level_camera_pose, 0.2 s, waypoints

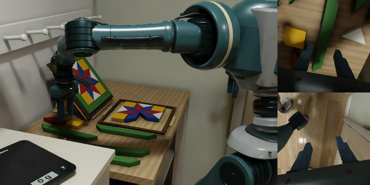R 427 458 1285, -1 100 0, -7 0 100, 52. L -246 484 1047, 0 100 0, -36 0 -93, 45. Base. Camera 567, 1 35 94, 100 -4 0
R607614571499600500493500600052 L438621512500600500464500407045 B500500500

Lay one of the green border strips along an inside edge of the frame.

L438624512
